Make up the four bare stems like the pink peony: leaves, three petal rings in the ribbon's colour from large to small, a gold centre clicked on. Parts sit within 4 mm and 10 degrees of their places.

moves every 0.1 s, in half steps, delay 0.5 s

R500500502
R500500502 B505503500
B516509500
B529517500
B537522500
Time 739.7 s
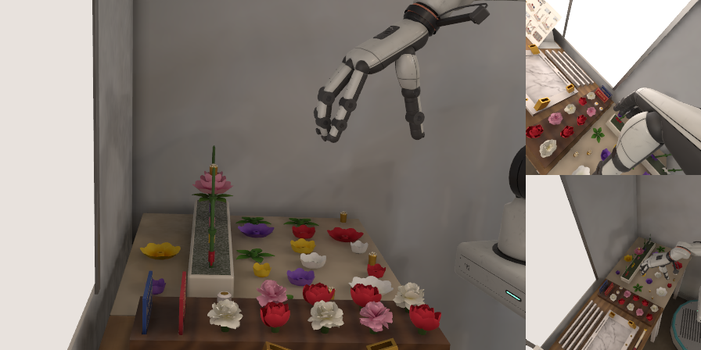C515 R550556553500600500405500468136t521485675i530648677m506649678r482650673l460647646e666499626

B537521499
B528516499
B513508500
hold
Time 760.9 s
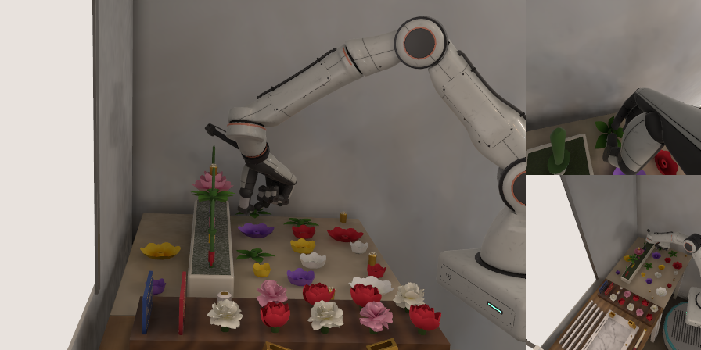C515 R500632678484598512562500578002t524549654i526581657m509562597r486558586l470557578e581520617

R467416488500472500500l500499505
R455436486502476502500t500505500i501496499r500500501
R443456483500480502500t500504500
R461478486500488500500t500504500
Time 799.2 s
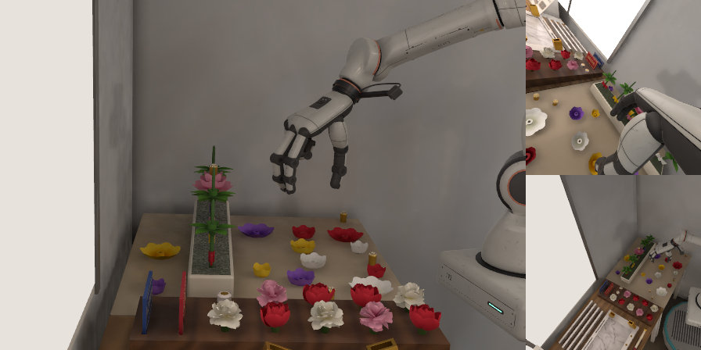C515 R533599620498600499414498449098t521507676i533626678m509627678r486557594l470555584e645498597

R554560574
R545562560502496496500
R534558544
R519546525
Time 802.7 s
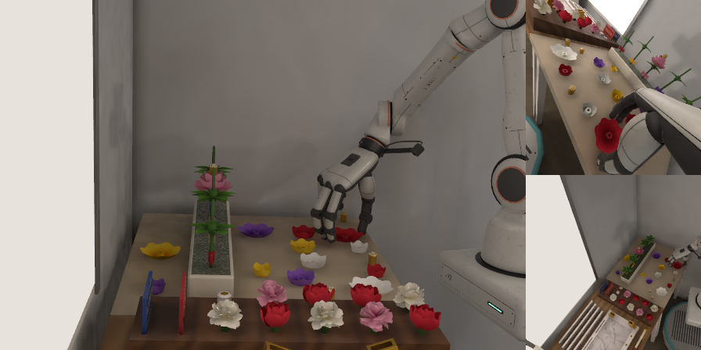C515 R554634652500600499417500444078t521516676i534616678m509615678r486557594l470555584e626500616

R494448490500502500500r500501497l500501498
R483432479r500501497l500501498
R468428459500504500500t501504500
R455432442500506500500
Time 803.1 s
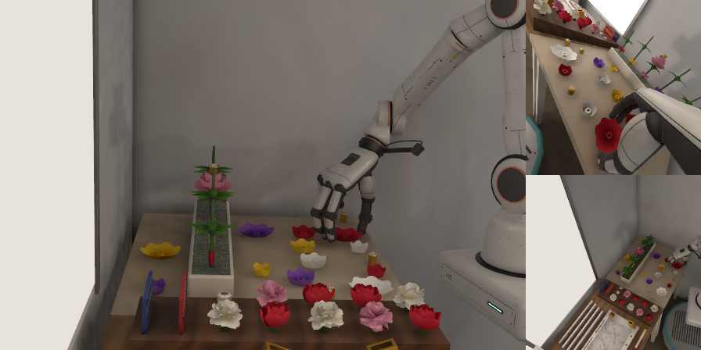C515 R554633652500600499417500444080t521517677i534617678m509618678r486557591l470556581e626500616

R444442427500508500500
R438452421500508500500
R438460419498508502500
R438462419498508502500
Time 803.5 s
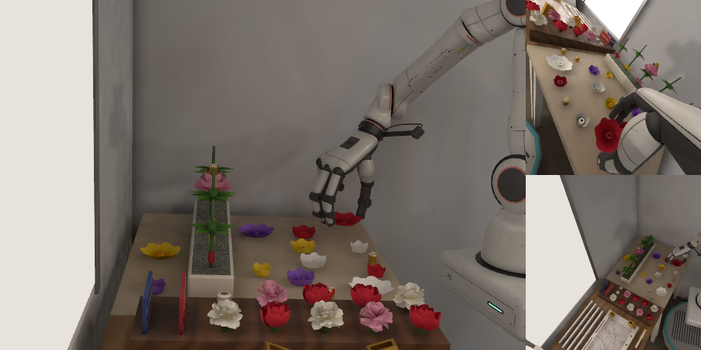C515 R551620648500600500416500446078t521517677i534616678m509617678r486558586l469557578e633498607

R438462419498508502500
R436460419498508504500
R438458419498510504500
R440452421498510504500
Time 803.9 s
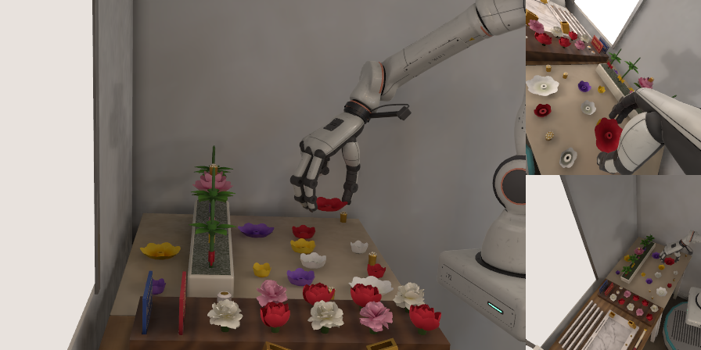C515 R539610633501600501413502450078t521517677i534616678m509617678r486558586l469557578e639497601

R440448425498508502500
R438446425498508502500
R436452423498508502500
R434458423498508502500
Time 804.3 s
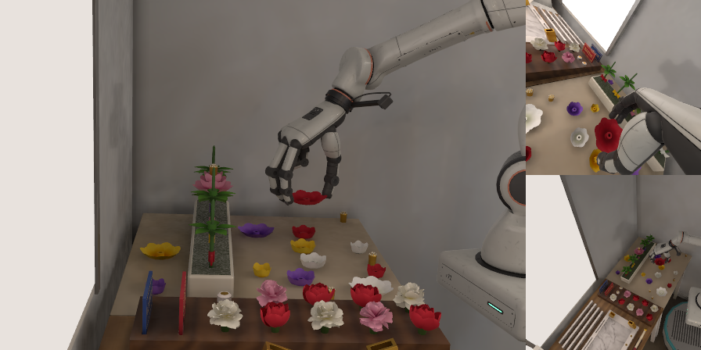C515 R526601615501600501410502456078t521517677i534616678m509617678r486558586l469557578e642498600

R430470423498508502500
R426480423498508504500
R424488424498508504500
R424494424500506502500
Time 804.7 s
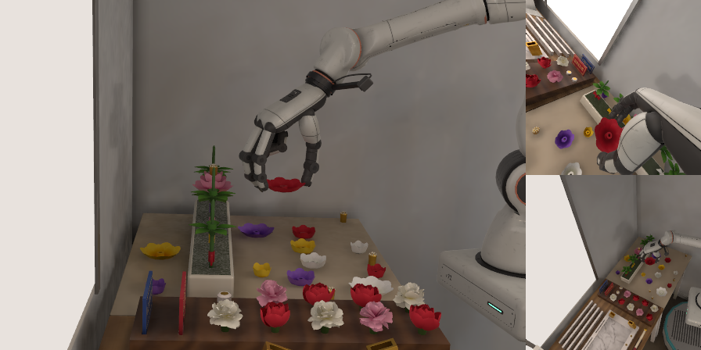C515 R513590599501600501408502462078t521517677i534616678m509617678r486558586l469557578e640497601

R433500431500506502500
R443504441
R462506462
R477508479
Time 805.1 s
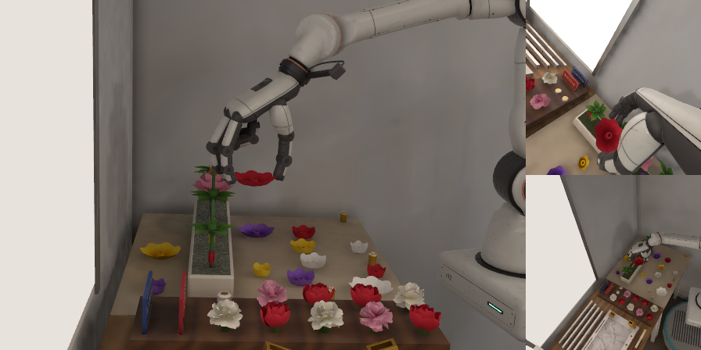C515 R497584581501600500405501468078t521517677i534616678m509617678r486558586l469557578e629498601

hold
R498502500
hold
hold
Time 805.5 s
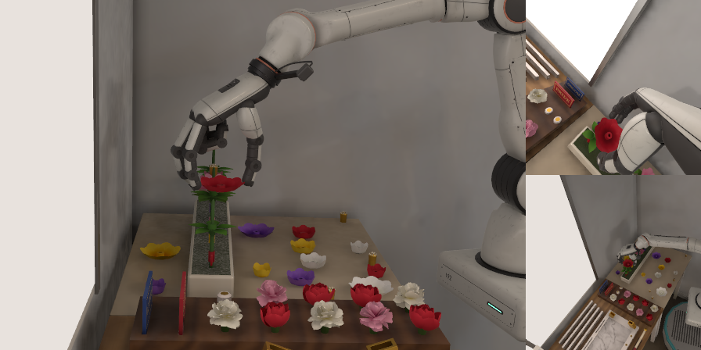C515 R483584567501600501404502471078t521517677i534616678m509617678r486558586l469557578e615501598

hold
hold
R504496504
hold
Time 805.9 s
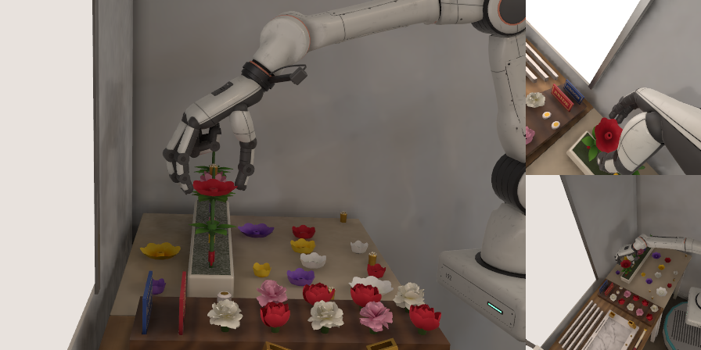C515 R481585565500600501404501471078t521517677i534616678m509617678r486558586l469557578e612502597

hold
hold
R502502502
R502506502
R502510502
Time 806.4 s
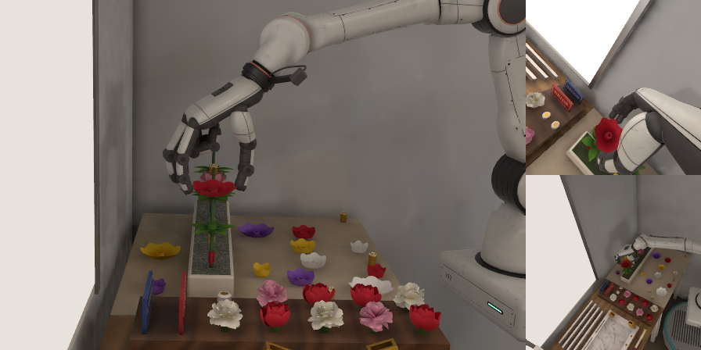C515 R481585565500600501404500471078t521517677i534616678m509617678r486558586l469557578e612502597

R502512500
R502516500
R502518500
R502524502
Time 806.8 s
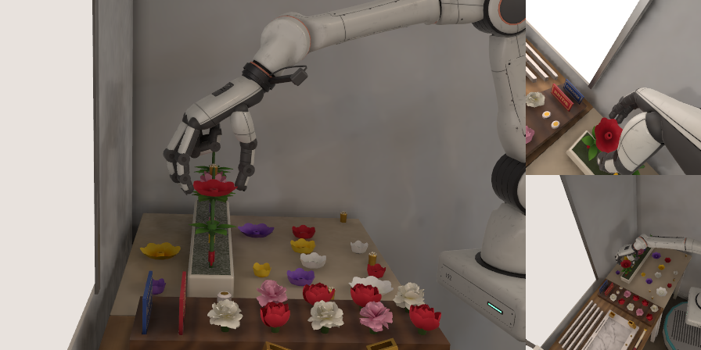C515 R481586565500600501404500471078t521517677i534616678m509617678r486558586l469557578e612502597

R502530502
R502532502
R502528502
R502520500
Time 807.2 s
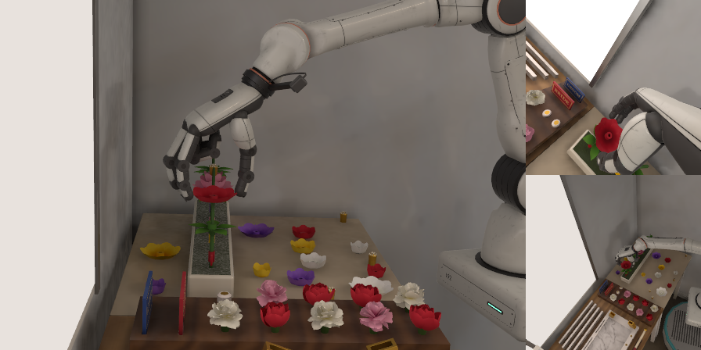C515 R481589565500600501404500471078t521517677i534616678m509617678r486558586l469557578e611502597

R502512500
hold
R502500502t500503500
Rt500501500i500499500
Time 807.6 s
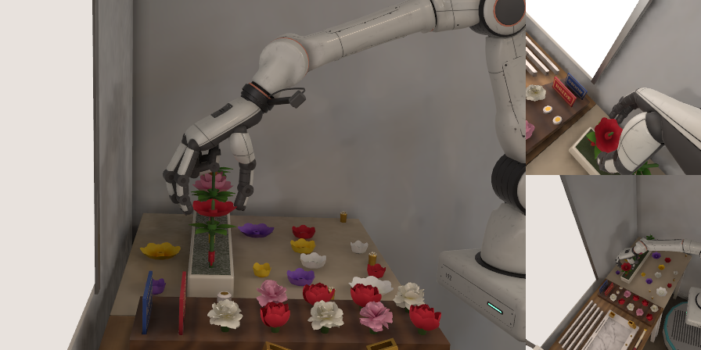C515 R481596565500600501404501471078t522517677i534617678m509617678r486558586l469557578e610502596

Rt500499500i500501500m500501500
Rt500499500i500502500m500502500
Rt500498500i500502500m500503500
Rt500497500i500503500m500503500
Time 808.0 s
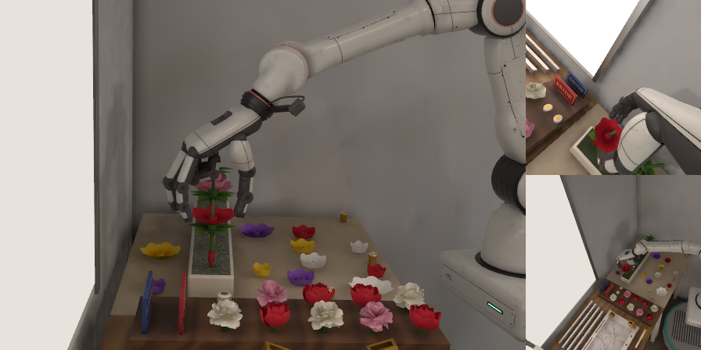C515 R481598565500600501404500471079t521517677i534617678m509617678r486558586l469557578e609503596

Rt500494500i500505500m500505500r500500501l500500501
Rt500492500i500507500m500507500r500500503l500500502
Rt500494500r500498504l501498504
Rr500499504l501498504
Rr500500503l501499503
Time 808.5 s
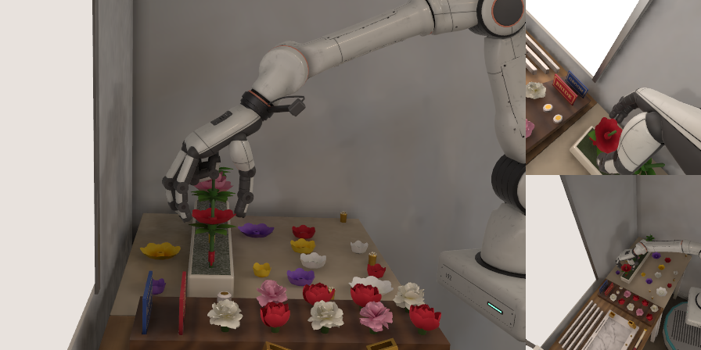C515 R481598565500600501404500471083t521515677i534619678m509619678r486558586l469557578e609503596

Rr500500503l500500502
hold
Rl500500501
hold
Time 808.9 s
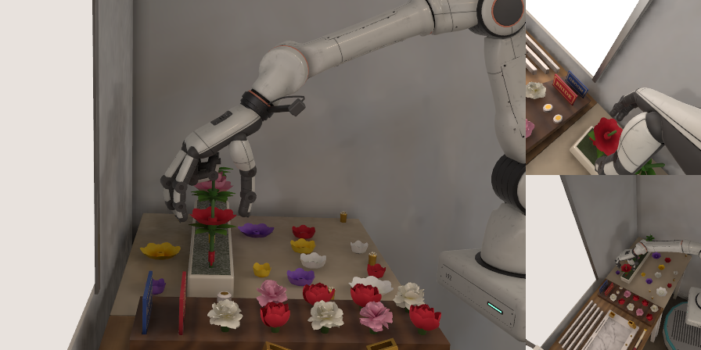C515 R481598565500600501404500471097t521507677i534626678m509626678r486557590l470555581e609503596

hold
R502486500
R504470502500502500500
R510452504500510500500
R520440505500516500500
R538444506500522500500
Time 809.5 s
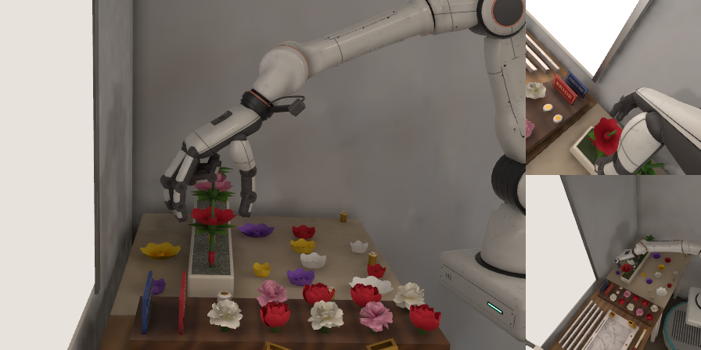C515 R481598565500600501404500471098t521507677i534626678m509626678r486557594l470555584e609503596

R559458511500526500500
R577476514500530500500
R587492516500534500500
R591506516502534498500
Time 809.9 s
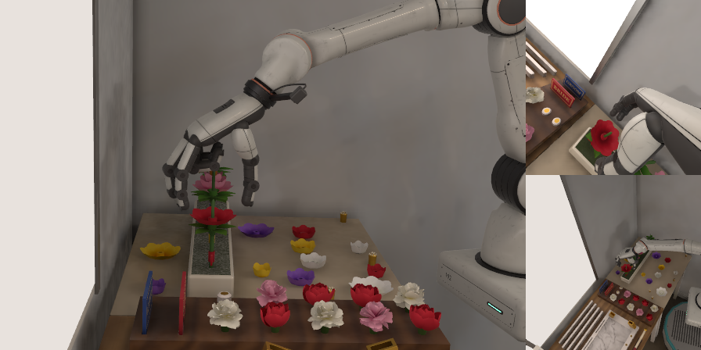C515 R482591565500600500403500476098t521507677i534626678m509626678r486557594l470555584e611502596

R589514516502534498500
R583520514502534498500
R583526512502536496500
R581530512502536496500
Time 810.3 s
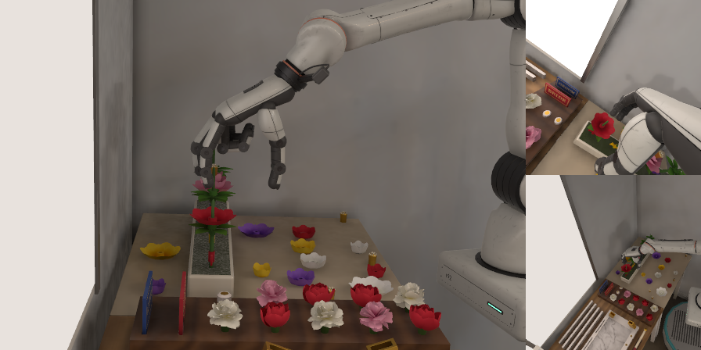C515 R496584568499600499400499497098t521507677i534626678m509626678r486557594l470555584e625498598

R575534510502534496500
R574540508500534496500
R572546507500536496500
R570550507502536496500
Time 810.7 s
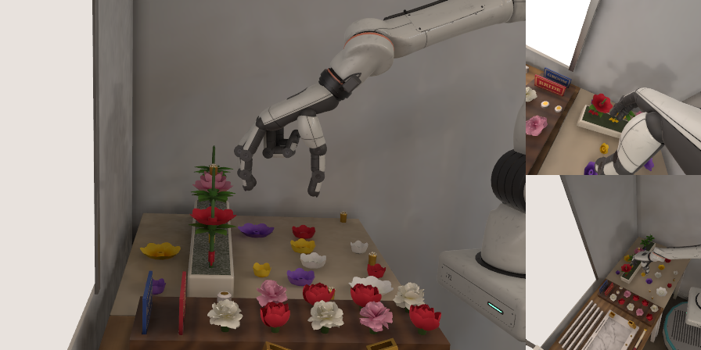C515 R514587571499600500403499524098t521506677i534626678m509626678r486557594l470555584e642498602

R568554505502536496500
R568558505500534496500
R568564505500534496500
R566570503500536496500
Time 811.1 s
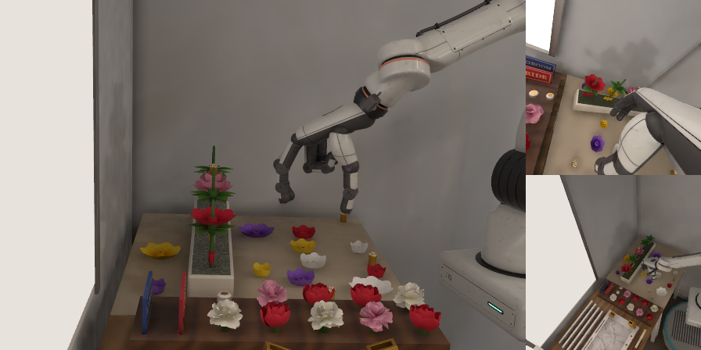C515 R531594573499600499413499548098t521506677i534626678m509626678r486557594l470555584e650498607

R562574501500534496500
R550574502502530496500
R536570502500524496500
R518552501500514498500
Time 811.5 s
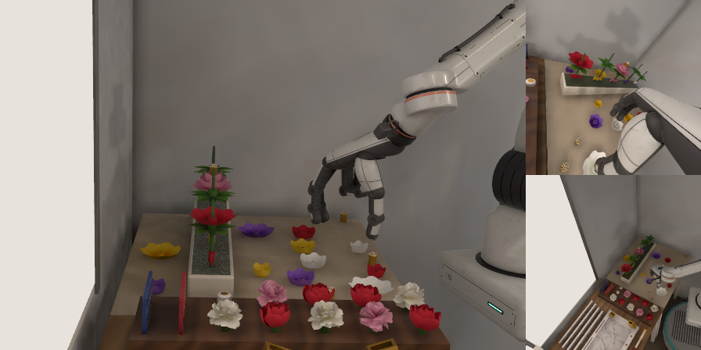C515 R545606575499600500429499570098t521506677i534626678m509626678r486557594l470555584e651499609

R508534502500508498500
R500514502
R500502502
hold
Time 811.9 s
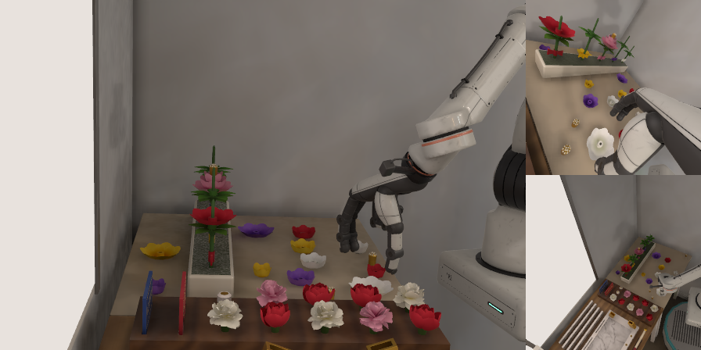C515 R557621575499600501448499585098t521506677i534626678m509626678r486557594l470555584e644498606

hold
hold
hold
R498500500
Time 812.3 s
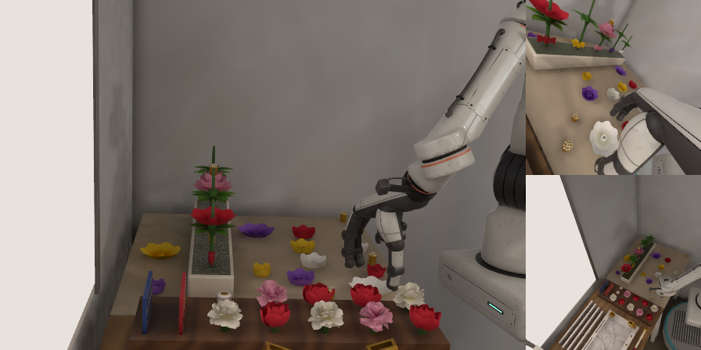C515 R559628575500600501453499588098t521506677i534626678m509626678r486557594l470555584e638497601

hold
R498500500
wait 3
R502512502
R502522502
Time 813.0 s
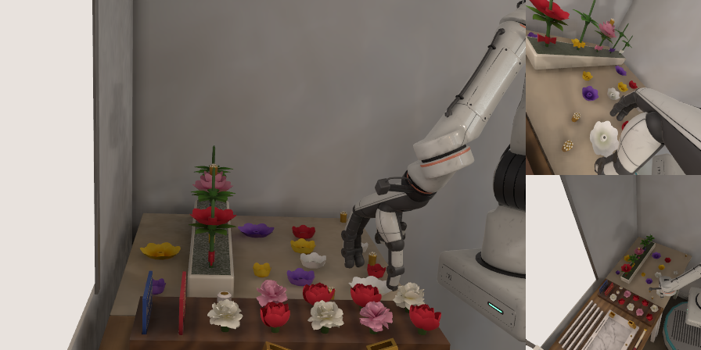C515 R559628575500600500453500588098t521506677i534626678m509626678r486557594l470555584e638497601

R500526500
R500520500
R500514502
R500508502
hold
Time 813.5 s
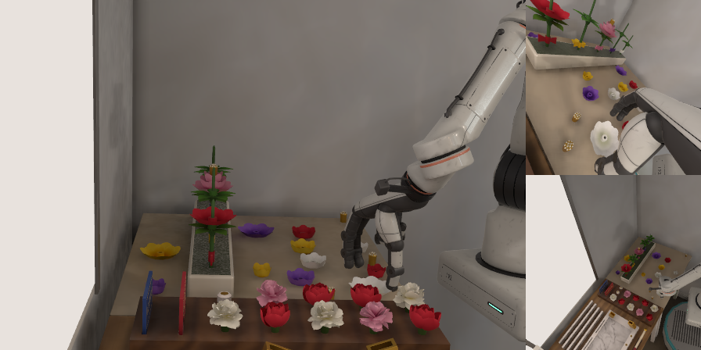C515 R559629575500600500453500588098t521506677i534626678m509626678r486557594l470555584e638497601

hold
Rt500503500i500497500m500497500
Rt500508500i500491500m500492500
Rt500512500i500488500m500488500
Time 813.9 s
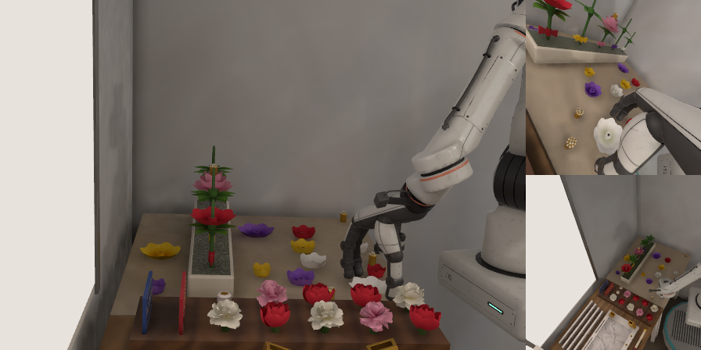C515 R559633575500600501452500588098t521506677i534626678m509626678r486557594l470555584e635498598

Rt500511500i500488500m500488500
Rt500509500i500495500m500495500
Rt501500500i499500500m500500499
R500498500t501503500i499499500r499501498l501501498
R500486500m500499500r500500496l501501497
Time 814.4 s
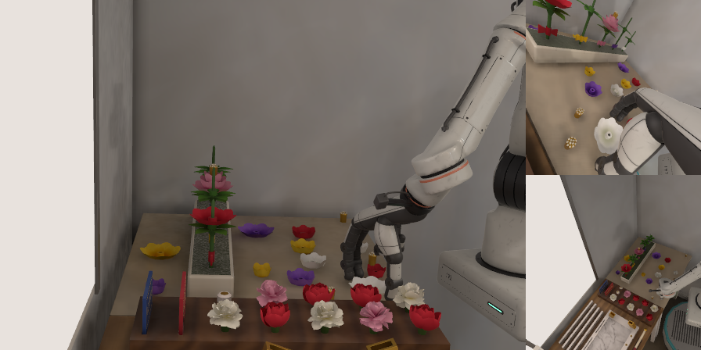C515 R559634575500600500453500588091t521510677i534622678m509623678r486557594l470555584e634498598

R498472504t500504500r500500496l501501496
R491454512m500498500r500501496l500501497
R479440525500498500500
R464432542500496500500
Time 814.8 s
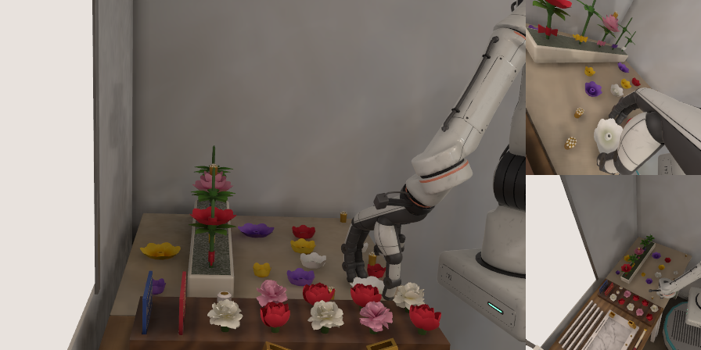C515 R559634575500600500453500588078t521515677i534615678m509615678r486557594l470555584e634498598

R451430556500494500500i500497500r500501498l500500499
R445432567500494500500
R443434571502494500500
R443436573502494502500
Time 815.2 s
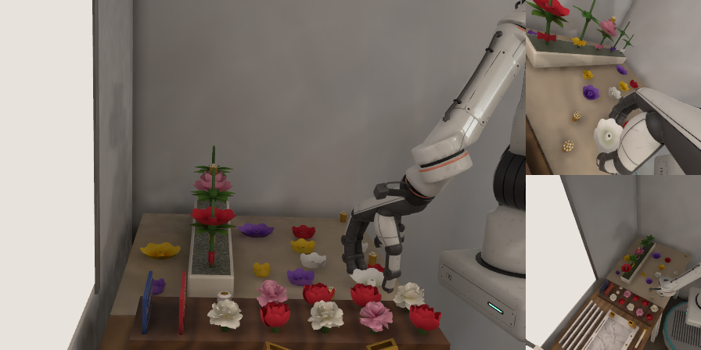C515 R558628576500600500452500588079t521515677i533616678m509615678r486557589l470556580e638497601

R444438575502494502500
R446442577502494502500
R444446579504494502500
R440454581504494504500
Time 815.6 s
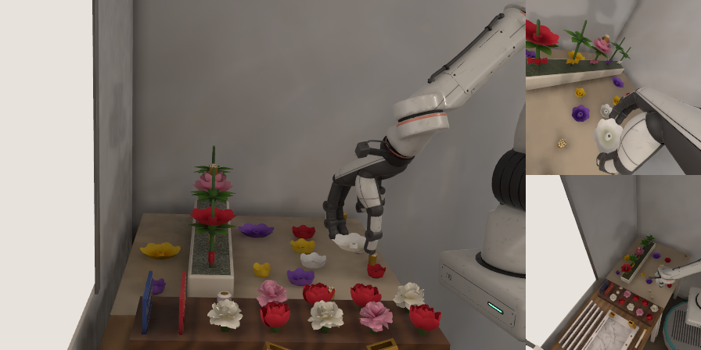C515 R548613587501600499449501586078t521515677i534615678m509615678r486558587l469557579e648498606

R436462581502492504500
R434470581502492502500
R430476581502494502500
R426480580502494502500
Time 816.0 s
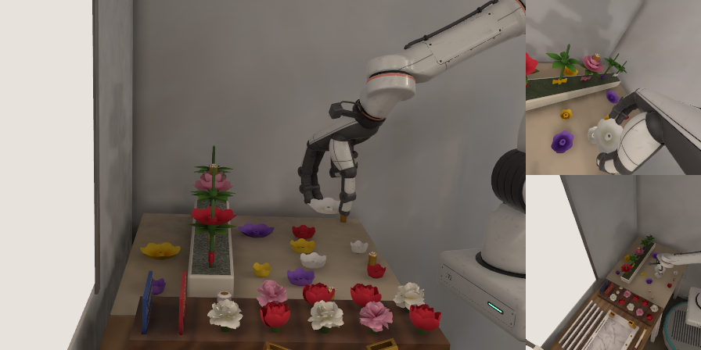C515 R536600603502600499444502583078t521515677i534615678m509615678r486558586l469557579e651498604

R424482580502494504500
R424484580502494504500
R424486578502494504500
R422486578502494504500
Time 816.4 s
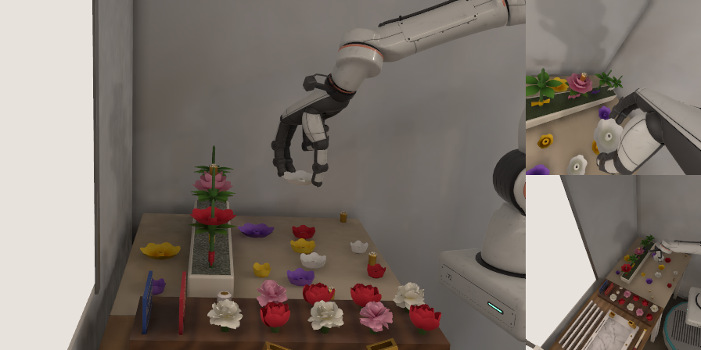C515 R522591621502600499439502580078t521515677i534615678m509615678r486558586l469557579e645498601

R422488578502494502500
R422492580502494502500
R424494578502496504500
R431498567
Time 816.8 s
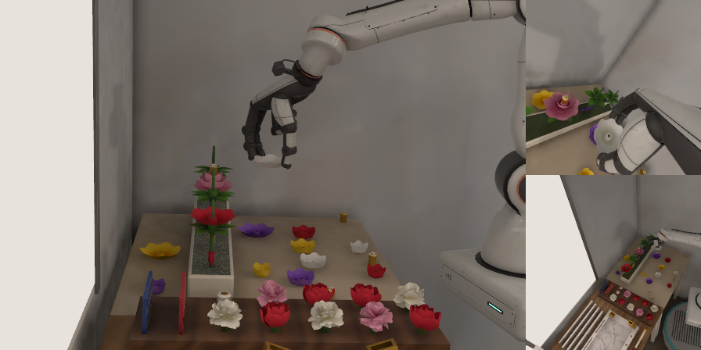C515 R506587638502600499436502576078t521515677i534615678m509615678r486559586l469557579e630498602

R441500557t499504500i500498500l501500499
R458506538
R475508521
R490506508
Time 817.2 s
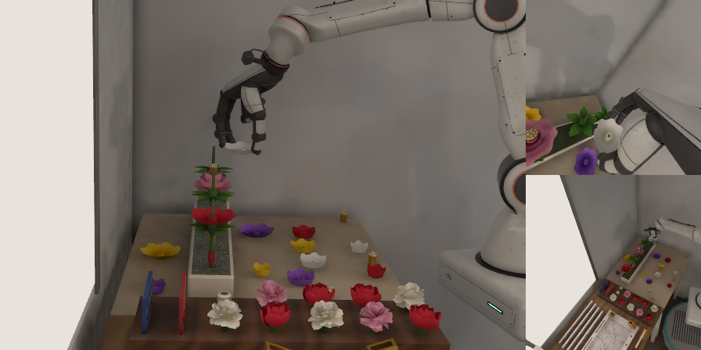C515 R486584657502600499432502573078t521515677i534615678m509615678r486559586l469557579e608503610

hold
hold
R502500498
hold
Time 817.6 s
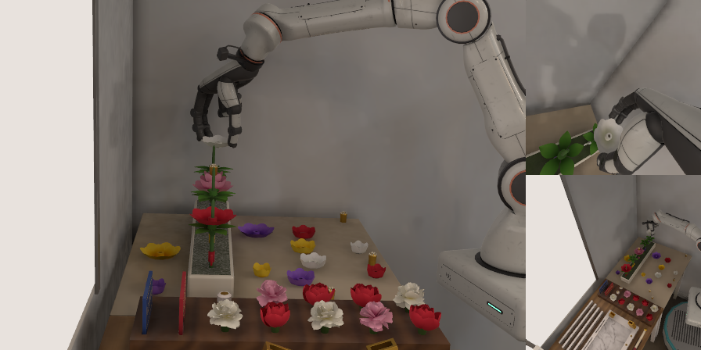C515 R475584668502600499431502573078t521515677i534615678m509615678r486558586l470557578e599508615

hold
hold
R504498498
hold
